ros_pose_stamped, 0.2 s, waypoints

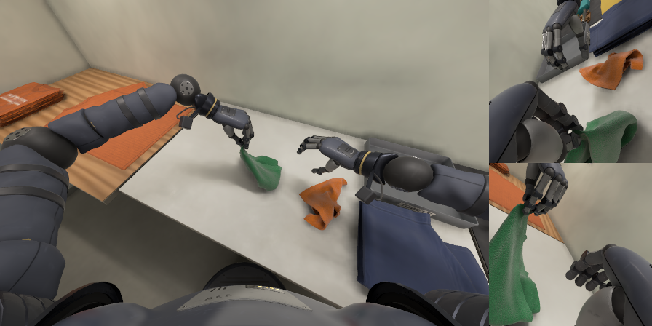R 449 -201 172, 37 32 -87, 67 56 49, 60, tips 15 9 124, 21 84 125, 4 84 125, -12 85 122, -27 87 109. L 501 5 192, -1 -23 -97, 8 97 -23, 0, tips 15 -46 123, 22 -57 127, 5 -47 122, -12 -47 121, -28 -49 109. Base. Head 0 52. Camera 126 0 568, 62 0 -78, 0 -100 0
right_pose: {position: {x: 0.4492, y: -0.2010, z: 0.1722}, orientation: {x: 0.407, y: 0.877, z: 0.232, w: 0.104}}
right_gripper: {position: 0.0597}
right_thumb: {thumb_x: 0.0146, thumb_y: 0.0094, thumb_z: 0.1244}
right_index: {index_x: 0.0210, index_y: 0.0840, index_z: 0.1253}
right_middle: {middle_x: 0.0040, middle_y: 0.0842, middle_z: 0.1253}
right_ring: {ring_x: -0.0124, ring_y: 0.0847, ring_z: 0.1215}
right_little: {little_x: -0.0274, little_y: 0.0871, little_z: 0.1095}
left_pose: {position: {x: 0.5012, y: 0.0046, z: 0.1920}, orientation: {x: -0.038, y: -0.993, z: 0.114, w: 0.002}}
left_gripper: {position: 0.0000}
left_thumb: {thumb_x: 0.0151, thumb_y: -0.0458, thumb_z: 0.1234}
left_index: {index_x: 0.0218, index_y: -0.0567, index_z: 0.1272}
left_middle: {middle_x: 0.0048, middle_y: -0.0468, middle_z: 0.1218}
left_ring: {ring_x: -0.0124, ring_y: -0.0473, ring_z: 0.1213}
left_little: {little_x: -0.0276, little_y: -0.0488, little_z: 0.1094}
base: {forward: 0.0000, left: 0.0000, turn_left: 0.000}
head: {pan: 0.000, tilt: 0.901}

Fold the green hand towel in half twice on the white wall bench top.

right_pose: {position: {x: 0.4488, y: -0.2009, z: 0.1720}, orientation: {x: 0.407, y: 0.877, z: 0.232, w: 0.104}}
right_gripper: {position: 0.0601}
right_thumb: {thumb_x: 0.0148, thumb_y: 0.0099, thumb_z: 0.1244}
right_index: {index_x: 0.0210, index_y: 0.0835, index_z: 0.1253}
right_middle: {middle_x: 0.0040, middle_y: 0.0836, middle_z: 0.1253}
right_ring: {ring_x: -0.0124, ring_y: 0.0853, ring_z: 0.1215}
right_little: {little_x: -0.0273, little_y: 0.0870, little_z: 0.1095}
left_pose: {position: {x: 0.5016, y: 0.0095, z: 0.2184}, orientation: {x: -0.019, y: -0.992, z: 0.127, w: 0.000}}
left_thumb: {thumb_x: 0.0199, thumb_y: -0.0782, thumb_z: 0.1047}
left_index: {index_x: 0.0191, index_y: -0.0312, index_z: 0.1156}
left_middle: {middle_x: 0.0049, middle_y: -0.0447, middle_z: 0.1207}
left_ring: {ring_x: -0.0124, ring_y: -0.0480, ring_z: 0.1221}
left_little: {little_x: -0.0276, little_y: -0.0492, little_z: 0.1086}
